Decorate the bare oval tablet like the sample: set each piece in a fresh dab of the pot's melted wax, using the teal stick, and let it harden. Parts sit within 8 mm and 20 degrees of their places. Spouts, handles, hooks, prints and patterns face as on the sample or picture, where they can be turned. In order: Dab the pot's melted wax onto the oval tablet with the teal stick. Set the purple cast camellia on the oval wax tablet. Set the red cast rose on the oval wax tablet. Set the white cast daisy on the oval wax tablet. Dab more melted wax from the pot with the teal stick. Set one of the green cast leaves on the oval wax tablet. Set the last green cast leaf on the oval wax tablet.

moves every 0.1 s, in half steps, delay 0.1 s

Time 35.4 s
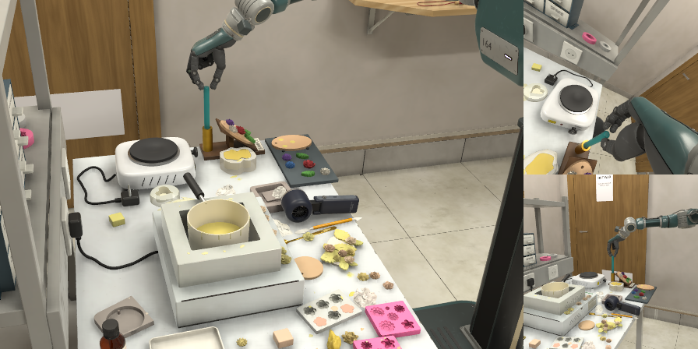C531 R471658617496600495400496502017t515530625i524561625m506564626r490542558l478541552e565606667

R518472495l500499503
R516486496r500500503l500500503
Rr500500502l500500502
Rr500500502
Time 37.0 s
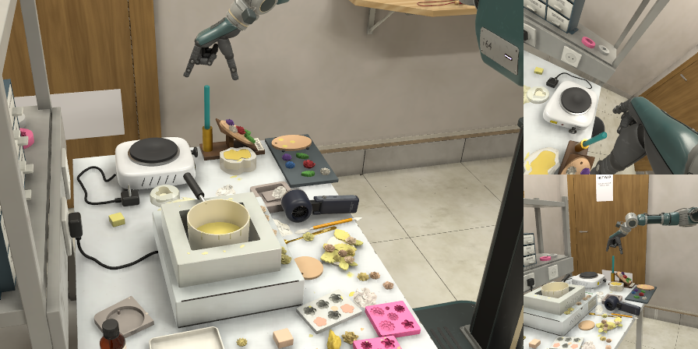C531 R473654617496600495400496502070t515488623i515604624m506543576r490540566l479539560e567604668

R524518493502502499500t501515500i500488501
R539532492502504499500t500513495i500489500
R553544488502506499500t500512489
R566558486501506497500t500512484i500493491
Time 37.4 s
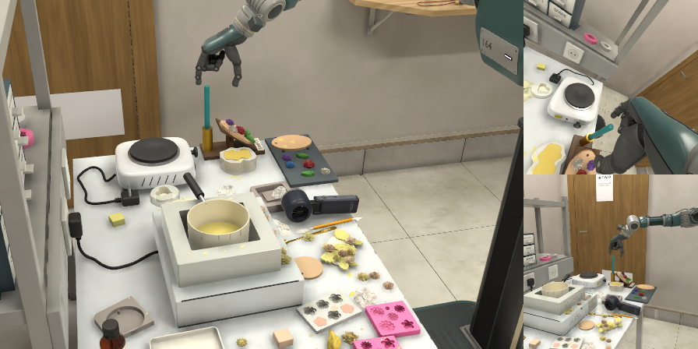C531 R479659616496600496400496504046t516506622i515591626m506544574r490540566l479539560e568604669

R575568483501508497500t500509487i500489484
R580572483502508499500i501489483
R581572482502508499500t500503497i501491489e517512509
R581572482503508496500t501503499i501497496
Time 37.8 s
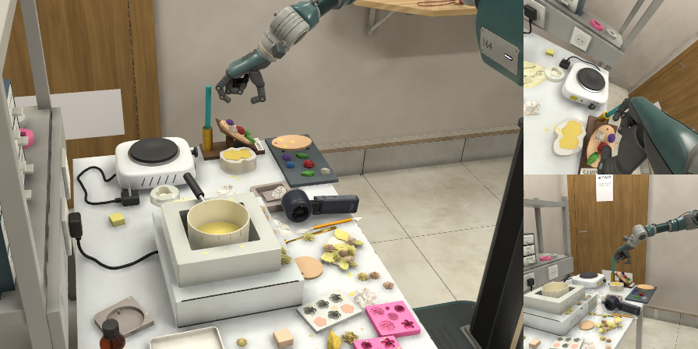C531 R494673612497600497401497510029t516517607i516578609m506544574r490540566l479539560e573608672

R580572483503508496500i500500499
R580572483503508496500t500505499i500499499r500500499l500500499
R578570484502508499500t500501500i500498500r500501500l500501500
R569560484502506499500t500502500i500496500r500500499
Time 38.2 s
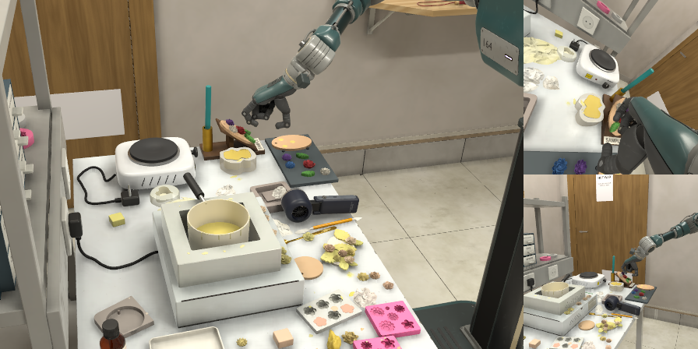C531 R510688609499600499401499516024t516520606i516575607m506544574r490540566l479539559e575612673

R557550486501506497500t500505499i501493499m500500497r500500497l500501498
R540536489t500499500i500500501m501500500r500500501l500499500
R528526493502502499500m500500501r500500501
R516512496i499504501l500500501
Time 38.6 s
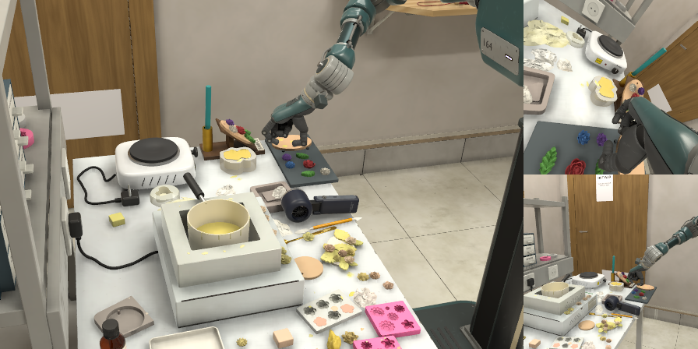C531 R520698607500600500402500519020t516522606i517571607m506544573r490540565l479539559e577617672

Rl500500501
hold
R502498499
R502500499t500502500i500497500
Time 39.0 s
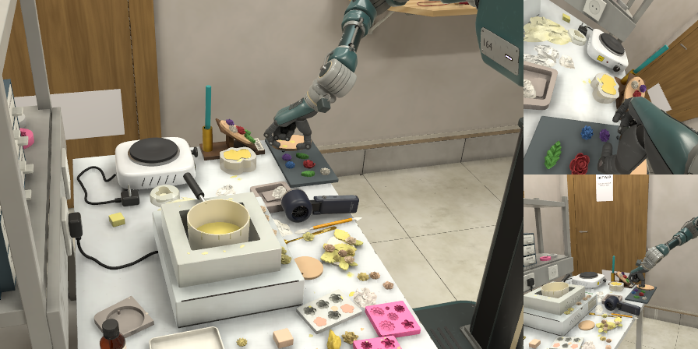C531 R521699606500600500402500519024t516520606i516574608m506544574r490540566l478539560e577618672

R499508503t500501500i500497499
R498518505t500507499i501493498m500500497r500500498l501501498
R498524505t500501500i500499500m501500500r499500500l501500500
R499522503t501505499i501495499m500500499r500500499l500500499
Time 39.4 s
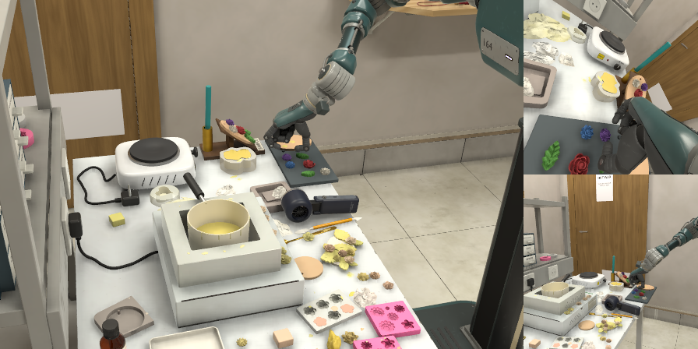C531 R521702607500600500402500519018t516523606i517569607m506544573r490540565l479539559e577619671

R500518500t500499501i499502501m500500501r500500501l500500501
R500516500e495502496
R502514499m500500501
R502512499t500499500i500501500
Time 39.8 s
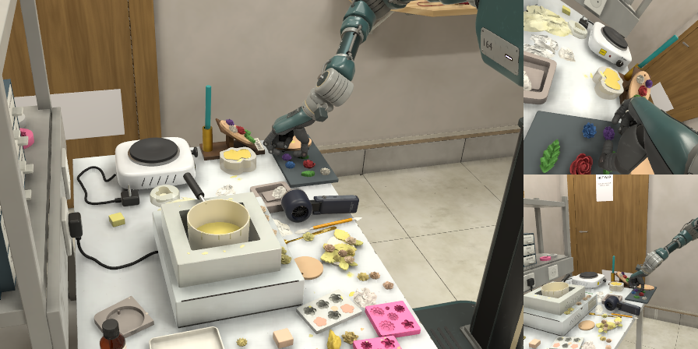C531 R520706608500600500402500519018t517524607i517570607m506544574r490540566l479539560e576620670

R503508498
hold
R502500499
hold
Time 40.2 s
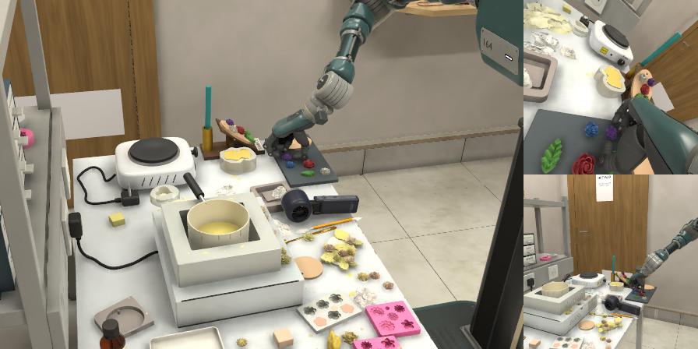C531 R521707608500600500402500519019t517523606i517571607m506544574r490540566l479539560e576621670

hold
R502500499
R502502499
hold
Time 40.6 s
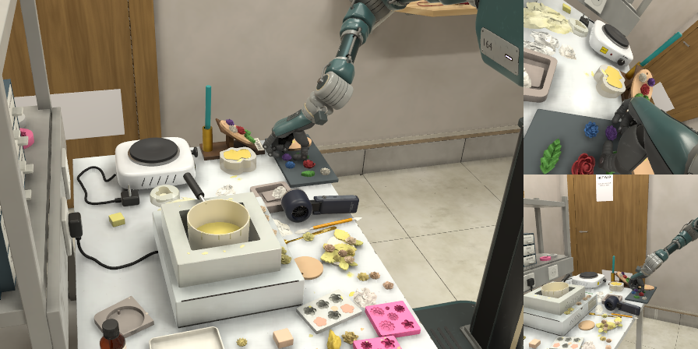C531 R520708608500600500402500519019t517523606i517571607m506544574r490540566l479539560e576621670

hold
hold
Rt501503500i500497501
R502498499t501505500i500496501
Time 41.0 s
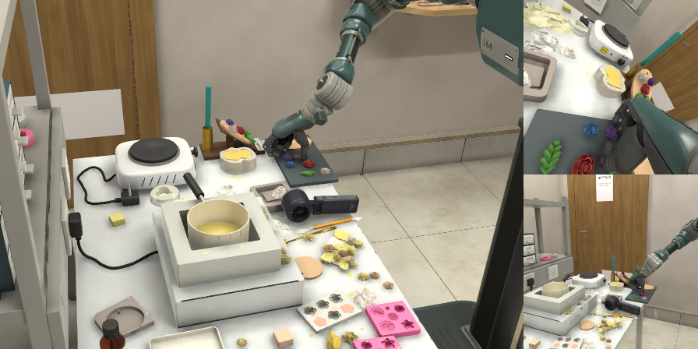C531 R520708608500600500402500519019t517523606i517570607m506544574r490540566l479539560e576621670

hold
Ri500495500
Rt500502500i501495500
Ri501495500
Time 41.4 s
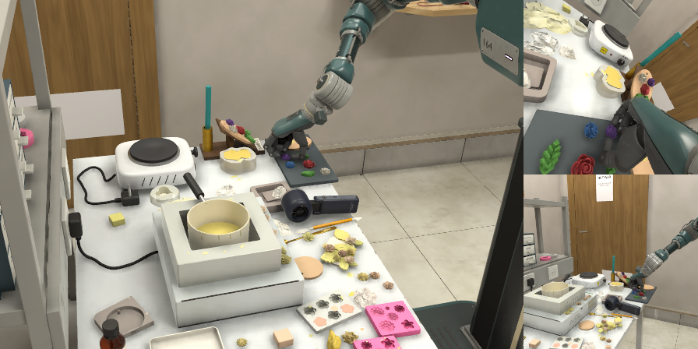C531 R520707608500600500402500519012t518528606i517566608m506544574r490540566l479539560e576621670

Ri500497500
Rt500500499i500498499m500500499r500500499l500500499
R502498499t500501499m500500497r500500497l500500497
R502486499t500502499i501496499
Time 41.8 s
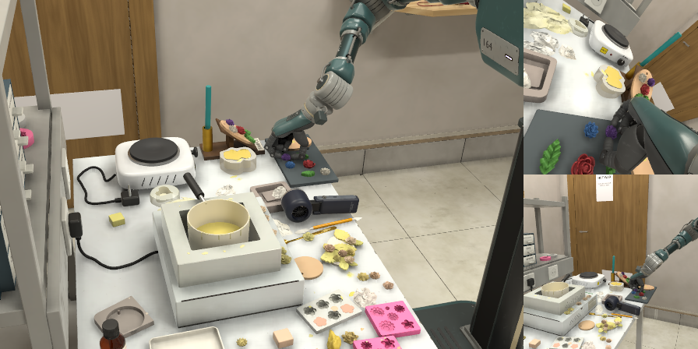C531 R520707608500600500402500519011t517528606i518564608m506544574r490540566l479539559e576621670

R501470502t500503499m500500497r500500497
R500458509500496500500t500502499m500500497r500500497l501501498
R498456522500488500500m500500497r500501498
R496472550500472500500l500501498
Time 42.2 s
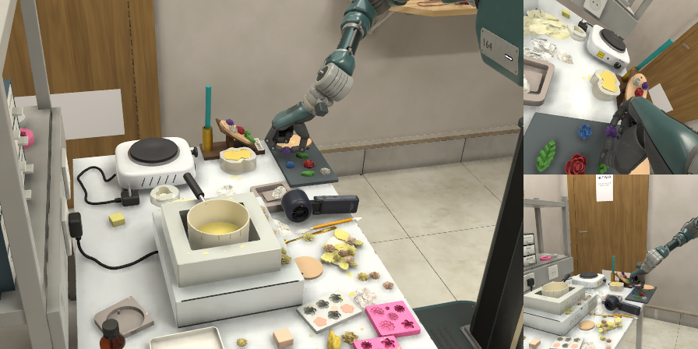C531 R520701609500600500402500517010t517529606i518564608m506544570r490540562l479540556e577618672

R493492573500458500500r500501499
R493506582500454500500
R495506572498460501500
R495504553498470501500
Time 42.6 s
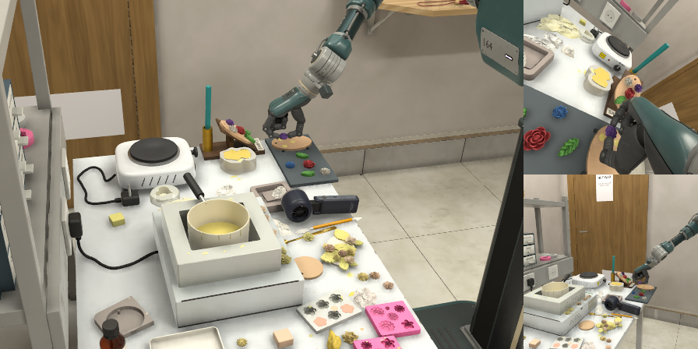C531 R519700624500600500401501489009t518529606i518564608m506544568r490541560l478541555e585607680

R497502536498478501500
R498500517i500497498m500500499
Rt500501500
R502498499501500502500
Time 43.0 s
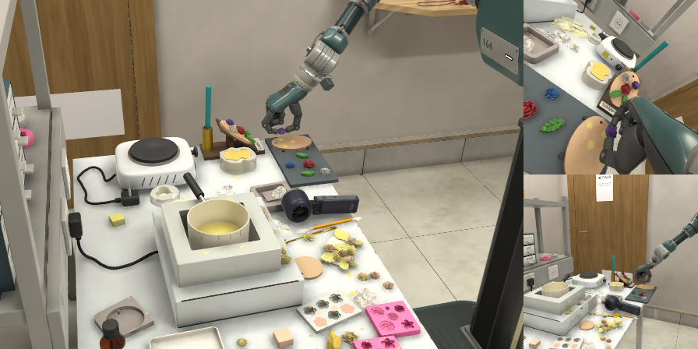C531 R518700630500600499403500476009t518529606i518564608m506544568r490541560l478541555e589603682

hold
hold
R502508499
R502516499
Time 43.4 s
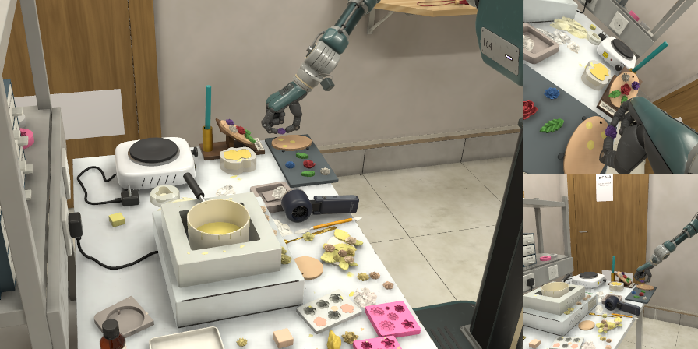C531 R518700630499600500403499476010t518529607i518564608m506544568r490541560l478541555e589603682

R502520499
R502516499
R502516499
R502514499
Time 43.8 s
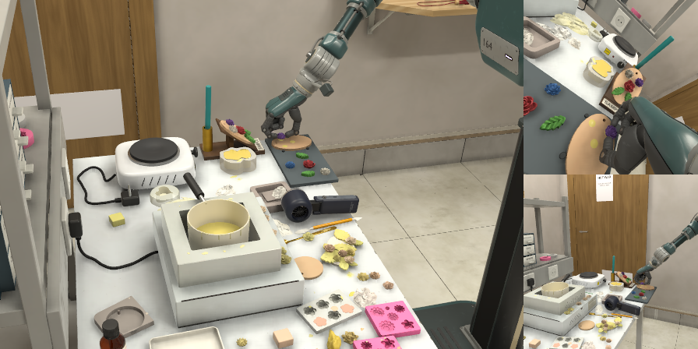C531 R518704630499600500403499476010t518529607i518564608m506544568r490541560l478541555e588605682

hold
R503502498
hold
hold
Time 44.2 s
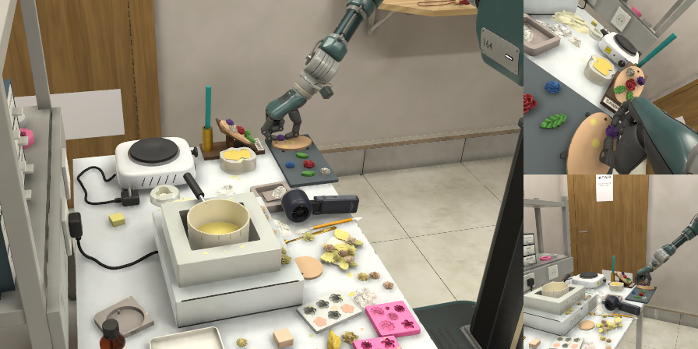C531 R518706631499600500403499477009t518529606i518564607m506544568r490541560l478541555e588606681

Ri500499500
R503500498t500500501i500499500
Rt500499500i500501500
R501498497t500498500i500502500
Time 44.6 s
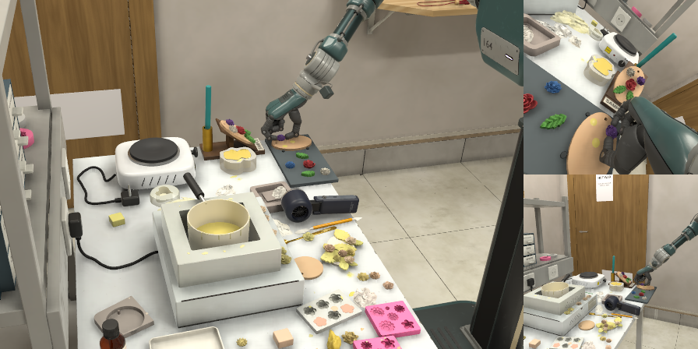C531 R518706631499600500403499477010t518529607i518564608m506544568r490541560l478541555e588606681

Rt500497500i500502500
R502494499t500496500i500503500
R503482498t499492501i499509500m500500503r500500502l500500502
R504468495m500500504l501499503
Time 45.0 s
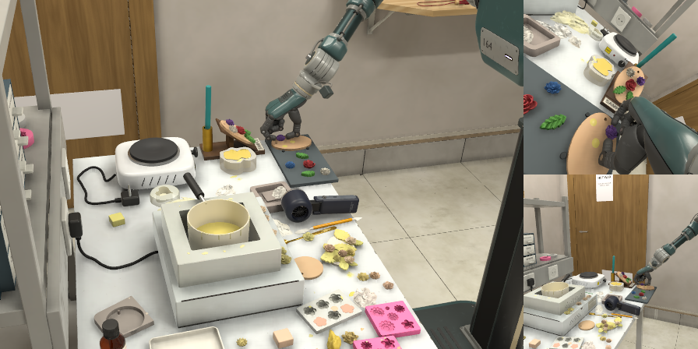C531 R518705630500600500403500476015t518525606i518567608m506544568r490541560l478541555e588606681

R509462483502496499500t499496500i499505500m500500505r500500503l501498503
R520462466502488499500m500500504l501499503
R533476440500480500500r500500502l500500502
R545494422500476500500r500500502
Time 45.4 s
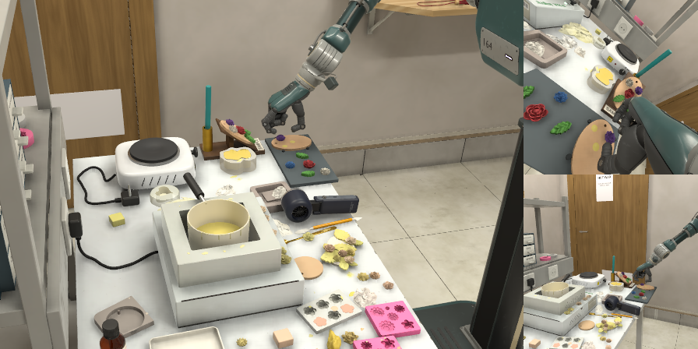C531 R520698626500600500404500471024t517520607i516574608m506544573r490541564l479539558e589602682

R552506409500472500500m500500501l500500501
R550506410500472500500r500499501e479522487
R544504420500476500500r500499501e476518486
R536502434500480500500
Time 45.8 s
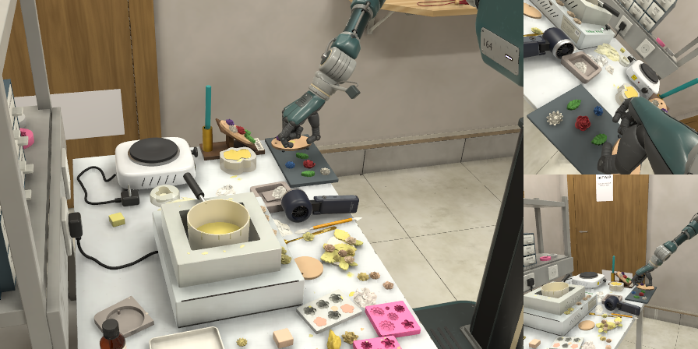C531 R530699608500600500412500453023t517520607i516574608m506543574r490541565l479539559e586606680

R528504452500484500500
R521502468500490500500
R513500481
R505498493497498499500
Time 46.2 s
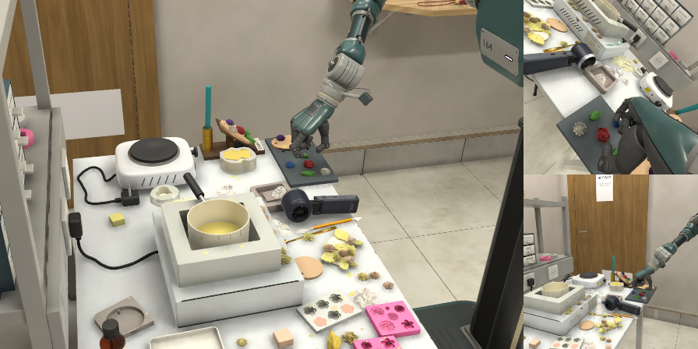C531 R535700599500600501416500445023t517520607i516574608m506544574r490540566l479539560e582610678

hold
R500500500500500500500
R502500499
hold
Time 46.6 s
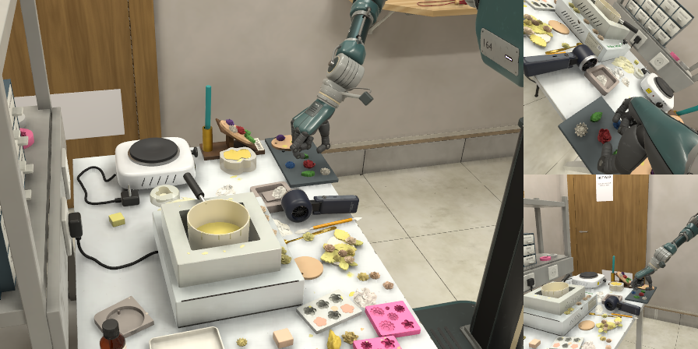C531 R535700598500600500417500445023t517520607i516574608m506544574r490540566l479539560e582610678

R502500499
R497510499
R495522498
R496528500
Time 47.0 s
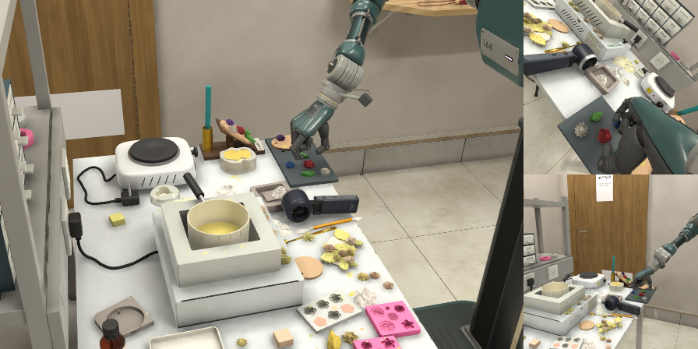C531 R534701598500600500417500445023t517520607i516574608m506544574r490540566l479539560e582610678

R499528498
R502524499
R502520499
R502512499
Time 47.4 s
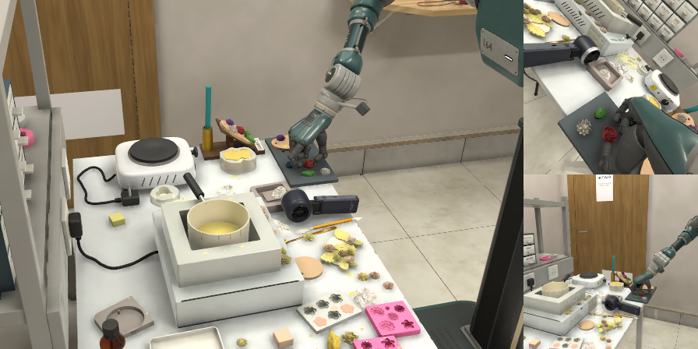C531 R533707598500600500417500445023t517520607i516574608m506544574r490540566l479539560e581614676

hold
hold
R500500500t500505500i500495501
R499498503
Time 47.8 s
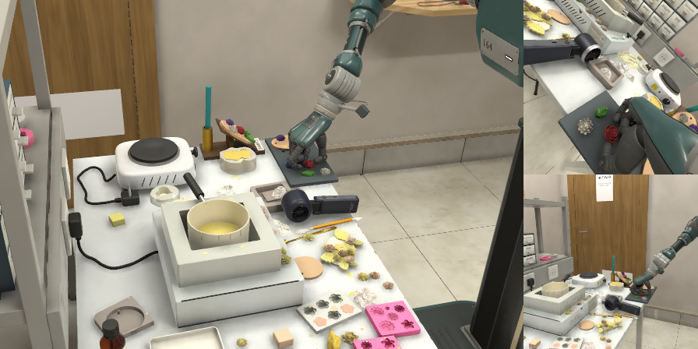C531 R533708598500600500417500445023t517520607i517573607m506544574r490540566l479539560e581614676

hold
Rt501503500i501495500
Ri501495500
Ri501495500
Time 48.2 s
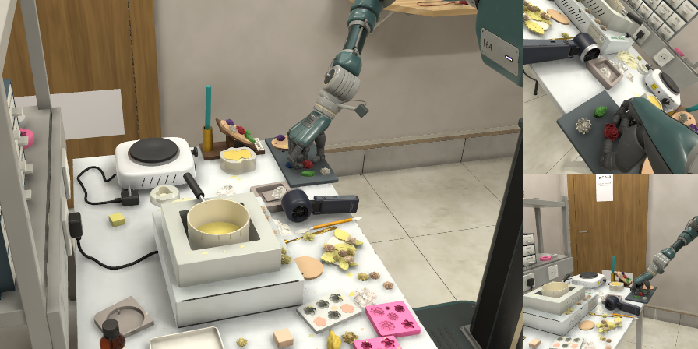C531 R533707599500600500417500445015t517525607i517568608m506544574r490540566l479539560e581614676

Rt499498499i500499499
Rt499501498i500498498m500500498r500500498l500500498
R502498499m500500497r500500497
R501486497t500504499i500497499m500500497l501500497
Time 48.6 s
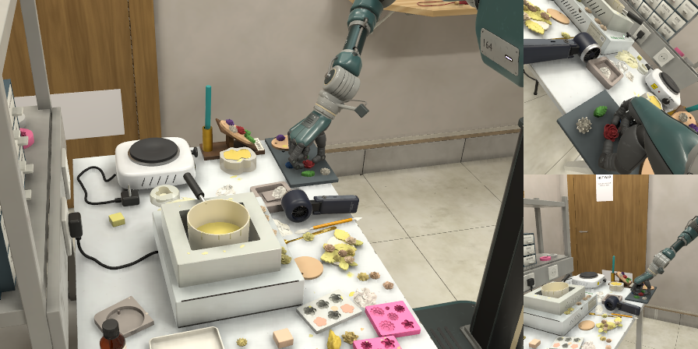C531 R533708599500600500417500445015t517525606i517566607m506544573r491540565l479539559e581614676

R502472499m500500497r500500497
R500460504500498500500m500500497r500500497l501500498
R497458515500496500500m500500497l500500498
R489470541500492500500m500500497r499501498
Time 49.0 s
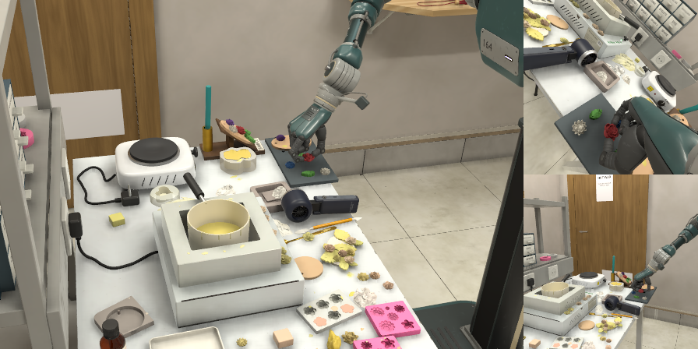C531 R533702600500600500417500444013t517527606i517566608m506544569r491540561l479539556e582611677

R485488566500488500500
R479500585500486500500t500501500m500501498l500501499
R478504588500486500500r500501499
R480506578500486500500
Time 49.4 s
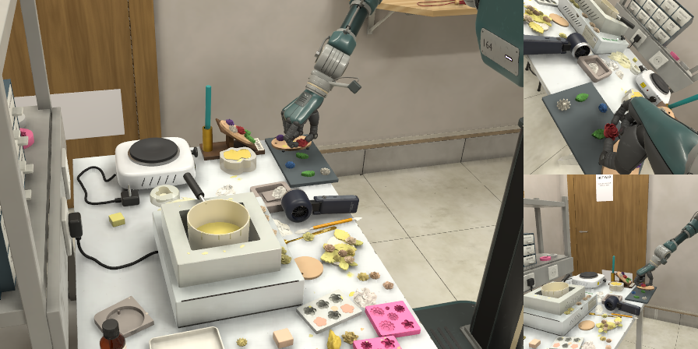C531 R529699614501600500422500437013t517527606i517566608m506544567r490541560l479540554e587603681

R483504563501488502500
R489502545501492502500
R494502531501494502500
R501502513
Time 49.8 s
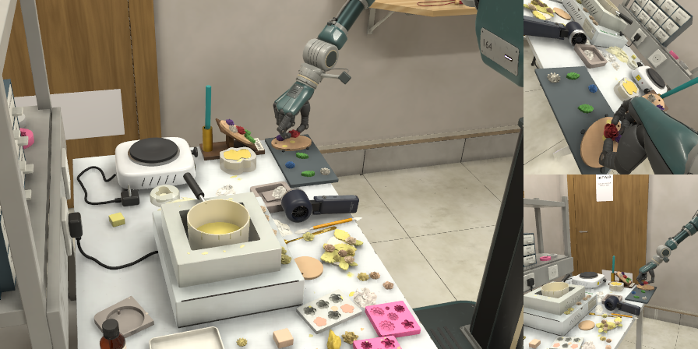C531 R526700627500600500427500432014t517527607i517566608m506545566r490541559l479540554e590599683

R501500502
hold
R504498495
R504500495
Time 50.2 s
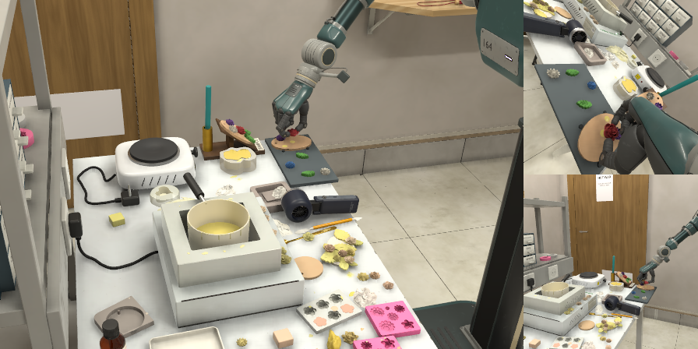C531 R525701628500600500428500431014t517527607i517566608m506545566r490541559l479540554e590598683

R505508493
R504514491
R503518494
R503516496
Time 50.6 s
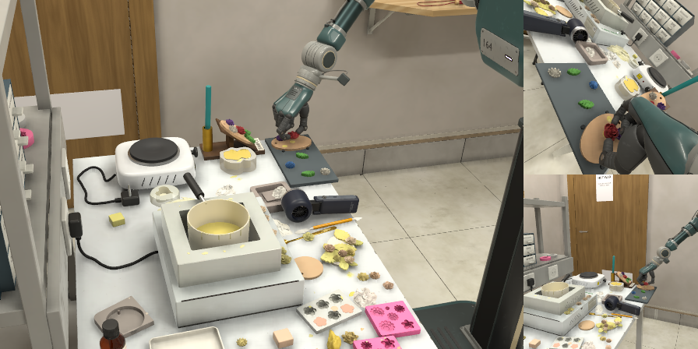C531 R525703628500600500428500431014t517527607i517566608m506545566r490541559l479540554e589599683

R504516495
R504514495
hold
R503502496
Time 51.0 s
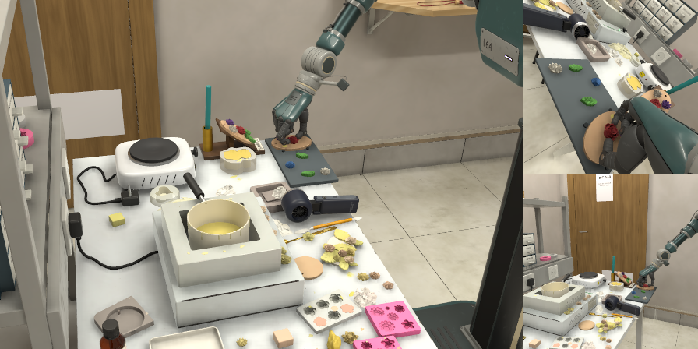C531 R525706627500600500428500431014t517527606i517566607m506545566r490541559l479540554e587601682

hold
hold
hold
R503498498t500501500i500499500
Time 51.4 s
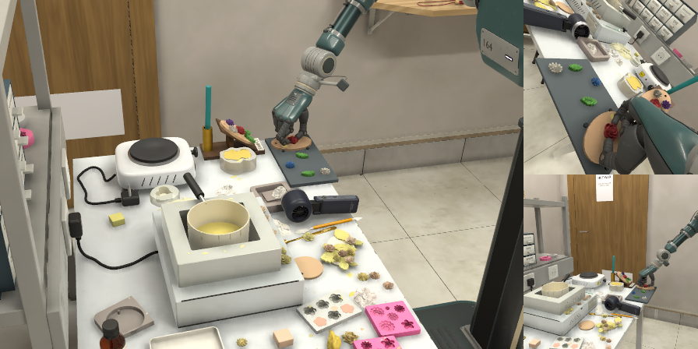C531 R525706627500600500428500431014t517527606i517566607m506545566r490541559l479540554e587601682

Rt500499500i500501500
Rt500498500i500501500
R504496495t500497500i500502500
R504494495t500497500i500502500
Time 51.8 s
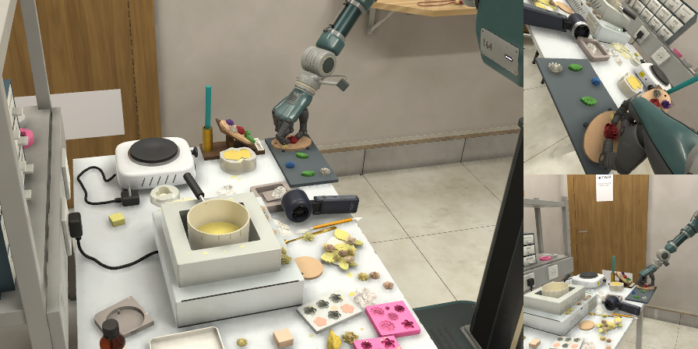C531 R525706628500600500428500431016t517525606i517568607m506545566r490541559l479540554e587601682

R504484495t499496500i499504500
R503472494t499498500m500499503r500500502l500500502
R510462485m500499505r500500503
R516460471i500501500m500500506r500500504l500500503
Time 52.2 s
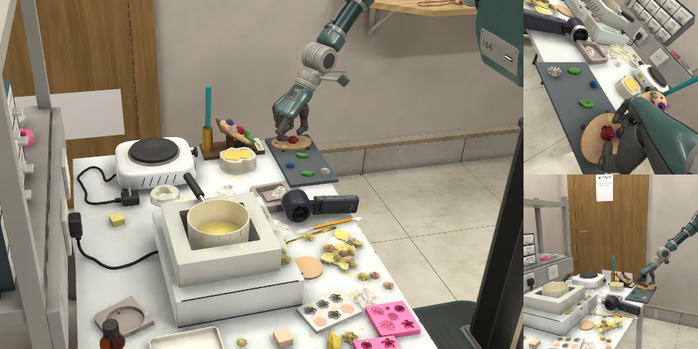C531 R525702627500600500428500431021t516522606i517571608m506544568r490541560l478540555e589600683

R528474448m500500505
R540492425r500500502l500500502
R547504412r500500502
R547506409m500500501e473524485
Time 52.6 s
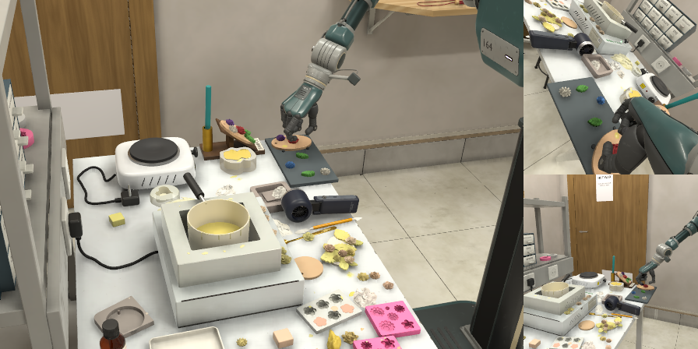C531 R531698616500600500428500431021t516522606i517572608m506544574r490541564l478540558e590599683

R545506413l500499501
R542504419r500499501
R539504430
R532500443l501500501
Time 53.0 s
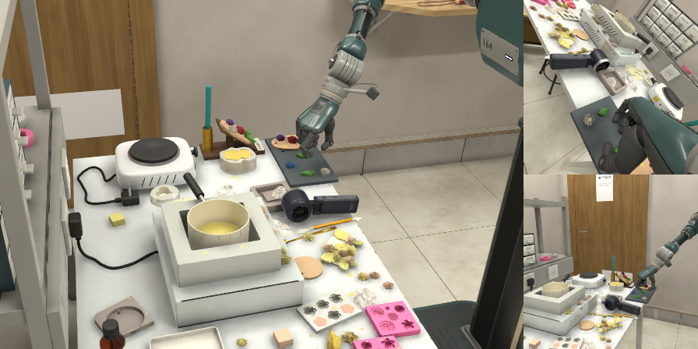C531 R539699598500600500428500431021t516522606i517572608m506544574r490541565l478539559e584606680

R522500458l501500501
R516500471
R510502485
R506500494
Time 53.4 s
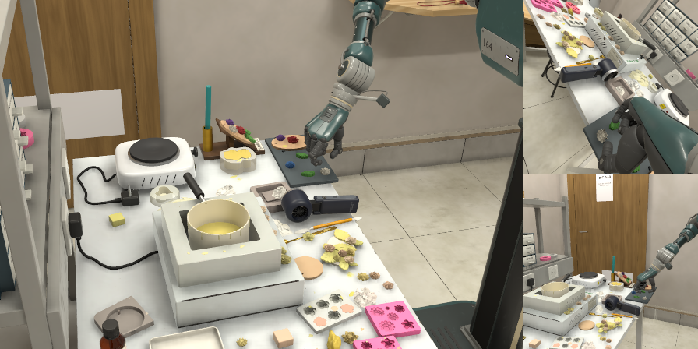C531 R543699590500600500428500431021t516522606i517572608m506544574r490540566l479539560e581611677

hold
hold
R499512498
R499524498
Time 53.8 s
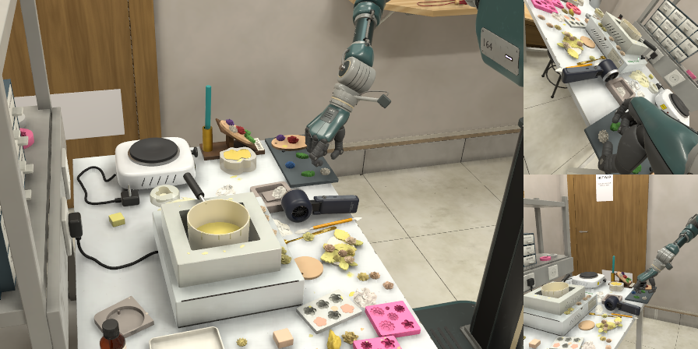C531 R544700590500600500428500431021t516522606i517572608m506544574r490540566l479539560e581611676

R499530498
R499526498
R501524497
R502520499500500500500
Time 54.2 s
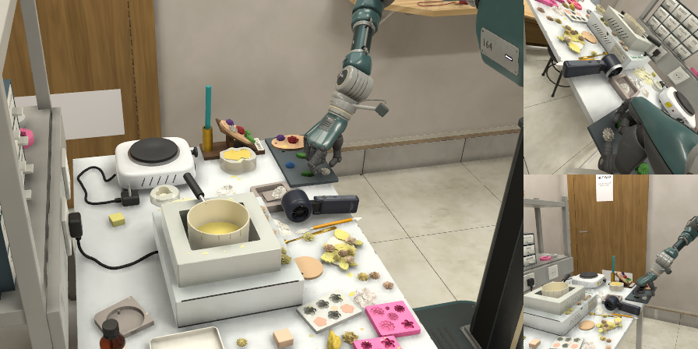C531 R543706590500600500428500431021t516522606i517572608m506544574r490540566l479539560e580614675

R502512499
R502504499
hold
hold
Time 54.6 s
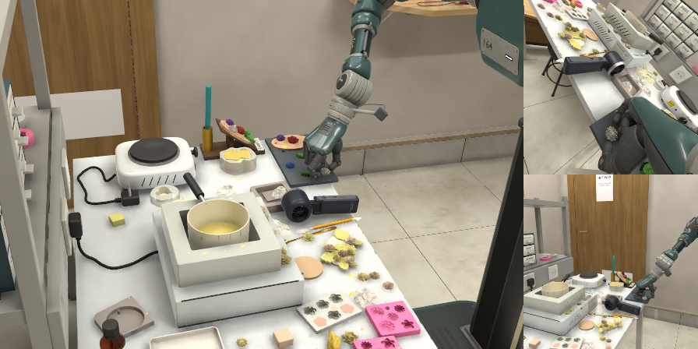C531 R543708590500600500428500431021t516522606i517572607m506544574r490540566l479539560e579616674

R500500500t501505500i500496501
R498498501
Ri501495500
Ri501495500
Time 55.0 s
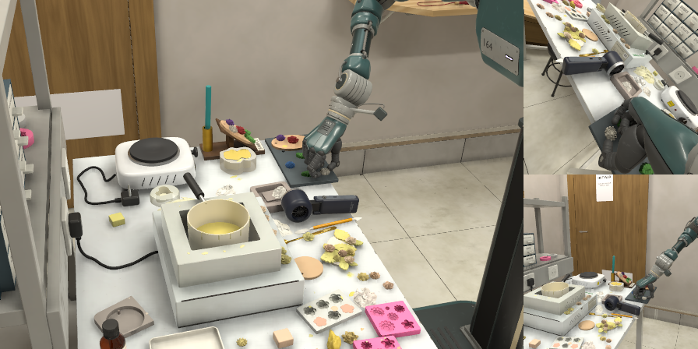C531 R542708590500600500428500431015t517526606i517569608m506544574r490540566l479539560e579616674

Rt500501500i501495500
Rt500501500i500495500
Rt500503500i500495500
Rt500502500i500499500
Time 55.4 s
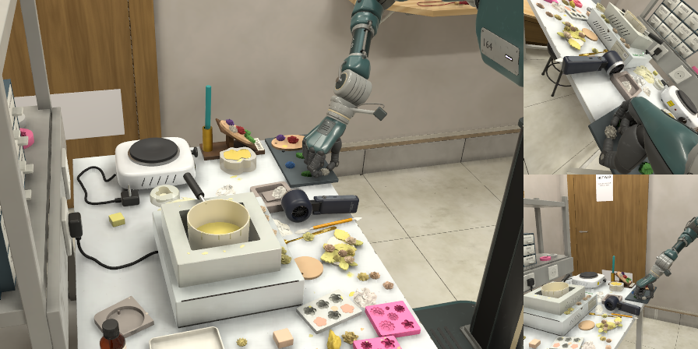C531 R542708590500600500428500431011t517527607i518564608m506544574r490540566l479539560e579616674

Rt500501499i500498499m500500499l500500499
Rt500502498i500497498m500500497r500500497l500500497
Rt501503498i501495498
Rm500500497r500500497
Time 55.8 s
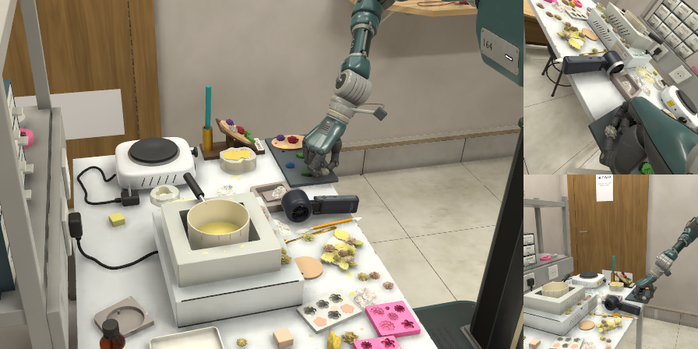C531 R542708590500600500428500431010t517528606i518563608m506544572r490540564l479539558e579616674

Rm500500497r500500497l501501498
Rm500500497l501501498
Rt499502500m500500497r500501498l500501498
R502496499
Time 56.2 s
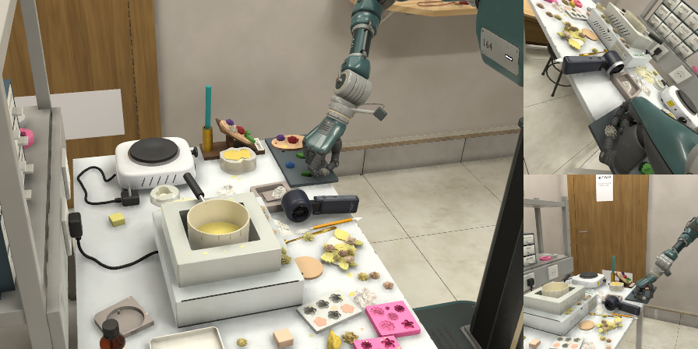C531 R542708590500600500428500431009t518529606i518563608m506544569r490540561l479540555e579616674

R502486499
R500472500m500500499r499501498l500500499
R497460506500506500500
R488456516500516500500
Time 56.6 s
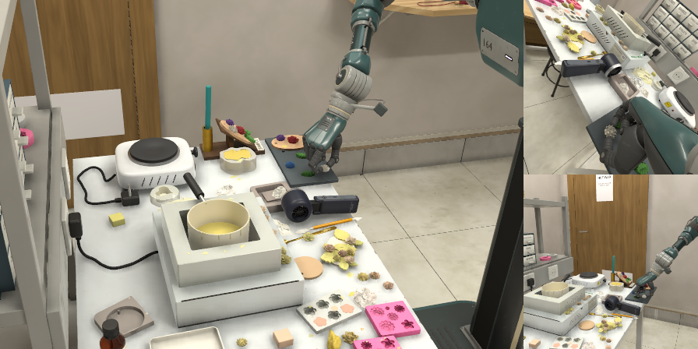C531 R542704591500600500427500431009t517529607i518563608m506544567r490541560l478541554e580614675

R474470535500534500500
R462490551500548500500
R455502562500558500500e509490508
R453504563500560500500
